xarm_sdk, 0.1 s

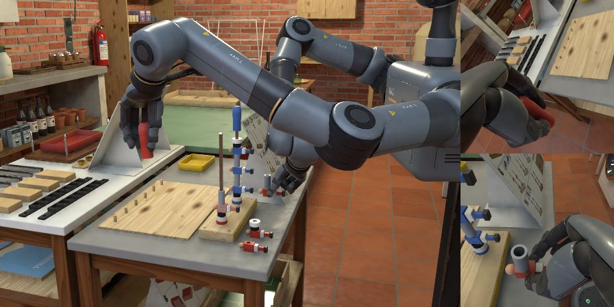R 420 -116 109, 55 -16 -82, -50 -85 -17, 4, tips 16 32 123, 25 60 124, 6 45 64, -13 42 57. L 701 207 341, 0 1 -100, -55 83 0, 15, tips 17 -33 123, 25 -63 124, 6 -65 124, -14 -60 121. Base. Camera 520 1105 586, 2 -96 -29, -100 -2 0
right.set_servo_cartesian([419.8, -115.6, 108.6, -168.3, -33.2, -37.1])
right.set_gripper_position(34)
right.move_thumb(16.3, 32.2, 123.0)
right.move_index(24.7, 60.4, 124.0)
right.move_middle(5.6, 44.8, 63.9)
right.move_ring(-13.5, 42.0, 57.1)
left.set_servo_cartesian([701.3, 207.1, 341.3, 179.7, 0.3, -146.5])
left.set_gripper_position(129)
left.move_thumb(16.5, -32.7, 123.1)
left.move_index(24.9, -62.7, 124.3)
left.move_middle(5.6, -64.8, 124.1)
left.move_ring(-13.7, -59.7, 121.3)
base.move(0.0, 0.0, 0.0)

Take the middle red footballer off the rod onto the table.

right.set_servo_cartesian([424.2, -121.1, 68.4, -168.2, -33.0, -37.1])
right.set_gripper_position(0)
right.move_thumb(19.3, 43.4, 119.9)
right.move_index(23.8, 50.8, 121.1)
right.move_ring(-13.2, 41.2, 57.5)
left.set_servo_cartesian([701.2, 206.9, 341.4, 179.7, 0.3, -146.5])
left.set_gripper_position(0)
left.move_thumb(18.6, -45.9, 119.0)
left.move_index(24.9, -55.8, 122.2)
left.move_middle(5.6, -58.8, 122.1)
left.move_ring(-13.8, -59.6, 121.4)
